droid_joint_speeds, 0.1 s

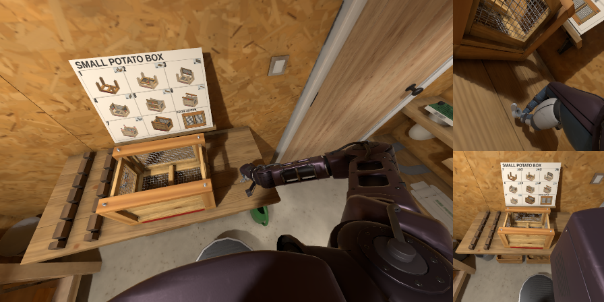R joints 60 53 -113 112 3 -45 79, 408 -166 52, 4 -9 -100, 91 41 0, 0, tips 12 36 104, 14 48 105, 6 37 57, -8 33 51, -18 33 46. Torso joints 872. Base. Head -11 54. Camera 122 -17 703, 57 -11 -81, -20 -98 0

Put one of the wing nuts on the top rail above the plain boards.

[0.01, 0.01, 0.00, 0.02, 0.01, -0.01, -0.01, 1.00, 0.000, 0.000, 0.000, 0.000, 0.000, 0.000, 0.000, 0.000, 0.000, 0.000, 0.000, 0.000, 0.003, 0.000, -0.010, 0.000, 0.000, 0.000, 0.00, 0.00, 0.00]
